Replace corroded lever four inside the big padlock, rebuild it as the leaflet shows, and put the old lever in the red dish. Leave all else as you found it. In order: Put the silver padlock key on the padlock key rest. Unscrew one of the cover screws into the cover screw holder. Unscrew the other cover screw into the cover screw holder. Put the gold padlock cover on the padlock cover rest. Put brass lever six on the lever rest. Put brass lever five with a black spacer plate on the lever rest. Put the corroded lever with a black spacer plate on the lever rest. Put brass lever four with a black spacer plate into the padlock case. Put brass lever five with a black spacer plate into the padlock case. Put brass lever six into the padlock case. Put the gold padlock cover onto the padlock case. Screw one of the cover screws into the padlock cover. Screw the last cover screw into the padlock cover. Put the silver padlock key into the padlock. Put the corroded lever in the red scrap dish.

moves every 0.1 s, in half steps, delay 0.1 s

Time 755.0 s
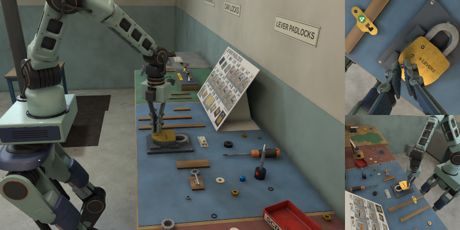C525 R485631502500600500593500463008e430509458

R500500500500408500500e506530460
R500500500500398500500
R500500500500396500500e508538456
R500500500500396500500
R500500500500396500500e506542460
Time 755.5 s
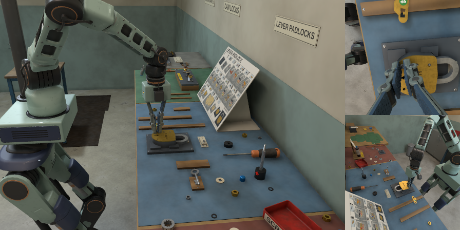C525 R485631502500600500582500557007e432517447

R500500500500396500500
R500500500500396500500e508542465
R500500500500396500500
R500500500500396500500e508542470
R500500500500396500500
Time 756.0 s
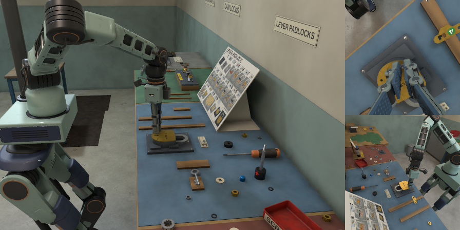C525 R485631502500600500507500600007e433529438

R500500500500396500500e506540475
R500500500500394500500
R500500500500396500500e506538480
R500500500499396499500
R500500500499394499500e506536483
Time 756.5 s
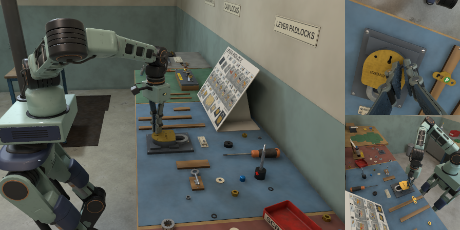C525 R485631502500600501415500552007e435538433

R501500499500394500500
R501500499500396500500e504532487
R501500499499396499500e506534489
R501500499499396499500
R501500499499396499500e504532490
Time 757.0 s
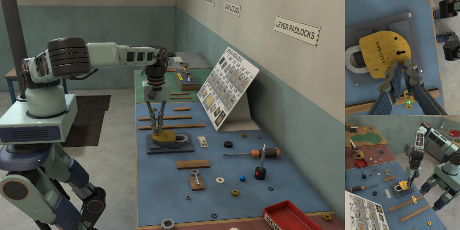C525 R485631502500600501406500465007e437548429

R501500499499396499500
R501500499500396500500e503528492
R501500499499396499500
R501500499499396499500e504524496
R501500499499400499500
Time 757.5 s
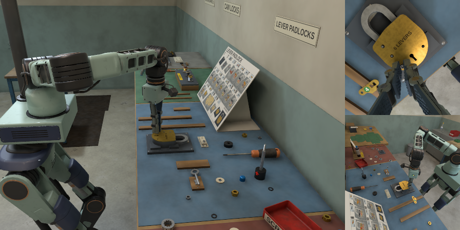C525 R485631502500600501478501402007e438555428

R501500499500422500500e503520497
R501500499499452499500
R501500499499478499500
R501500499500494500500
hold
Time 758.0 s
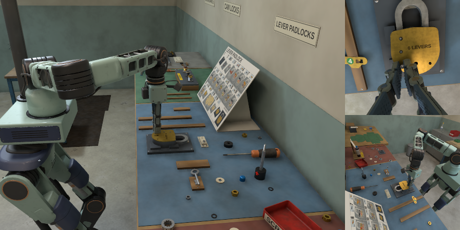C525 R485631502500600501529501404007e438558427

hold
R501500499499500499509
hold
R500502500500502500500
hold
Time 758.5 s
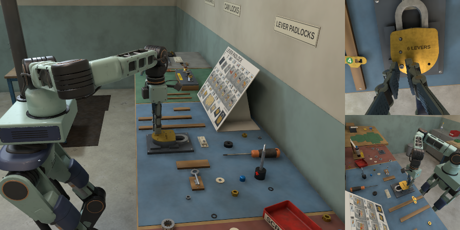C525 R485631502500600500530500405016e438558427

R499500501500510500500
R499498501500524500500
R500498500501550501500e499492501
R500500500501580501500e499488501
R500500500500598500500
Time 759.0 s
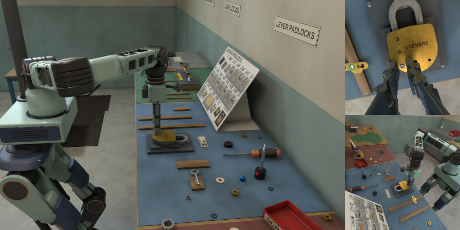C525 R485631502500600501501501400016e438556428

R500500500500604500500e496474504
R500500500500604500500
R500500500501606501500e494476506
R499498501501606501500
R500498500501604499500e493476504
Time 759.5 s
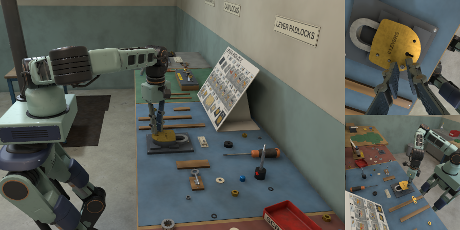C525 R485631502499600501417500444016e437548430

R500500500500604500500
R500502500501604501500e496470510
R501500501501602501500
R499500499500604500500e493468513
R500500500500606500500
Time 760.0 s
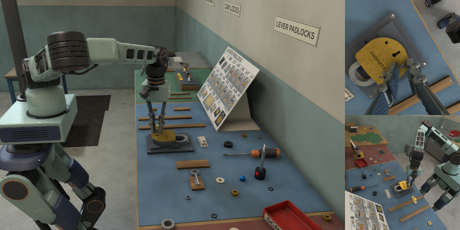C525 R485631502500600500408499539016e435539433

R500500500501604501500e493466515
R500498500503604500500e493466515
R500500500500604500500e494466517
R500500500500604500500
R500500500500604500500e493462524
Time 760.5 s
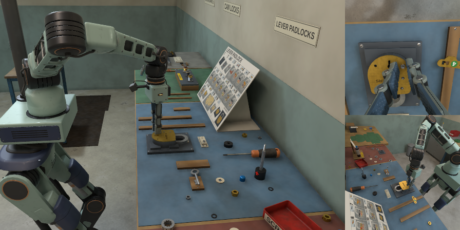C525 R485631502500600500493500600016e434529438

R500498500500604500500
R500500500503604500500e493464527
R499500501503604500500
R499500501501604501500e491464531
R501500501500604500500e494466534
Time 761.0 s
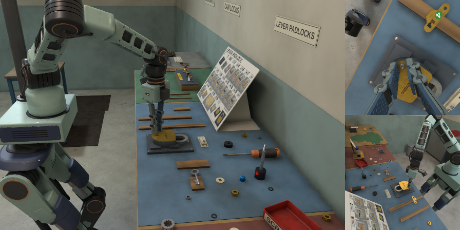C525 R485631502500600501580500560016e432518446

R500500500500604500500
R499500499500604500500e491464539
R500500500500602500500
R500500500500590500500e494472534
R500500500500562500500
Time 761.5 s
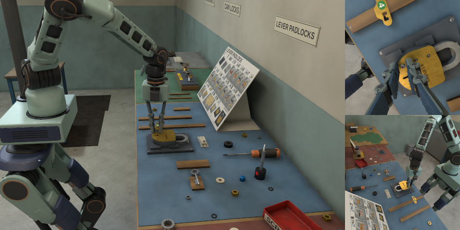C525 R485631502500600500595500470016e430509457

R500500500500536500500e497484523
hold
hold
hold
R500500500500500500491
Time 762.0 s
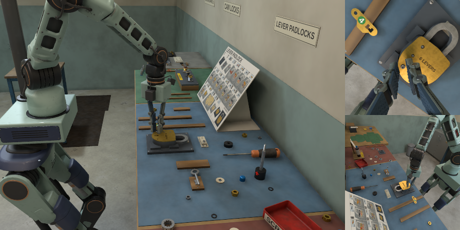C525 R485631502500600500589500455016e429507460

R500500500
hold
hold
R500500500500496500500
R500500500500484500500
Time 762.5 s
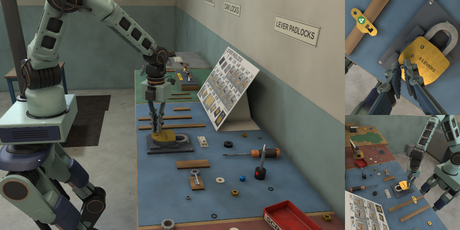C525 R485631502500600500590500456008e429507460

R499500499500464500500
R499500499500434500500
R500500500500410500500e506528460
R500500500500398500500
R500500500500396500500e508538453
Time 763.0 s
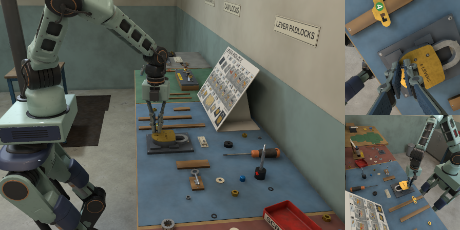C525 R485631502500600500599500510008e430512453

R501500499500394500500
R501500499500396500500e506540460
R501500499500396500500
R500500500500398500500e508542465
R500500500500396500500
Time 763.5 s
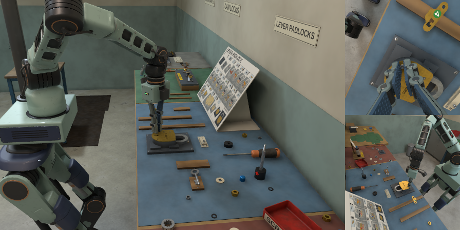C525 R485631502500600500545500589008e432523442

R501500499500396500500e508540470
R501500499500396500500
R501500499500396500500e506540475
R500500500499396499500
R500500500500396500500e506540477
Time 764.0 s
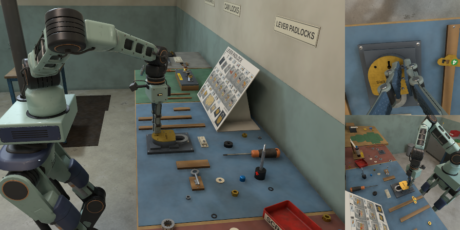C525 R485631502500600500449499586008e434534435

R500500500500396500500
R500500500500396500500e506536483
R500500500499396499500
R500500500500396500500e506536486
R500502500500396500500
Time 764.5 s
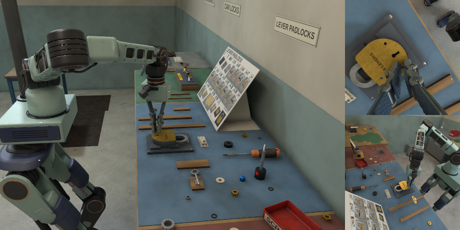C525 R485631502500600500400500495008e436544431

R500502500500396500500e506530492
R500502500499396499500e504532490
R500502500500394500500
R500502500500394500500e504528493
R500502500499398499500e504528493
